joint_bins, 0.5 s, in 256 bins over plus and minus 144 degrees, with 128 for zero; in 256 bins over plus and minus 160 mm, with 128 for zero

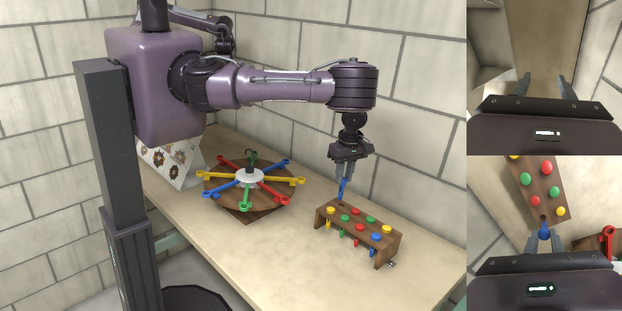R joints 99 55 -114 95 -73 4 -127, 489 -312 177, 0 0 -100, -97 23 0, 24. L joints 131 56 -138 103 -72 18 -139, 472 338 271, 0 0 -100, 100 0 0, 56. Torso joints 843. Base. Camera -287 -877 743, 48 74 -47, 83 -55 -1

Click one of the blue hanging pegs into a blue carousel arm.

134 115 126 132 129 132 177 0 128 128 128 128 128 128 128 131 128 128 128 128
